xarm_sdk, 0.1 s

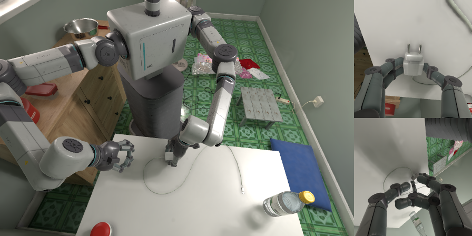R 466 -389 132, 1 59 -81, -44 73 52, 0, tips 0 -14 140, 12 16 146, -12 -21 107. L 518 -253 23, -20 -28 -94, 81 -58 0, 36, tips 0 27 146, 12 -26 147, -12 -26 147. Camera 747 -425 697, -45 39 -80, 63 78 3
right.set_servo_cartesian([465.9, -388.8, 131.7, 147.2, 15.7, -158.6])
right.set_gripper_position(0)
right.move_thumb(0.0, -13.7, 140.0)
right.move_index(11.5, 16.3, 146.4)
right.move_middle(-11.5, -20.8, 106.5)
left.set_servo_cartesian([517.5, -253.0, 23.4, -179.9, 20.3, 54.4])
left.set_gripper_position(243)
left.move_thumb(0.0, 27.3, 146.3)
left.move_index(11.5, -25.8, 147.3)
left.move_middle(-11.5, -25.8, 147.3)

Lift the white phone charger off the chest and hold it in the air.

right.set_servo_cartesian([473.7, -376.3, 131.1, 147.2, 15.7, -158.6])
right.set_gripper_position(2)
right.move_thumb(0.0, -13.7, 140.5)
right.move_index(11.5, 16.5, 146.2)
right.move_middle(-11.5, -20.8, 106.0)
left.set_servo_cartesian([518.5, -252.8, 34.7, -179.9, 20.3, 54.4])
left.set_gripper_position(127)
left.move_thumb(0.0, 5.4, 137.3)
left.move_index(11.5, -9.9, 141.3)
left.move_middle(-11.5, -9.8, 141.3)
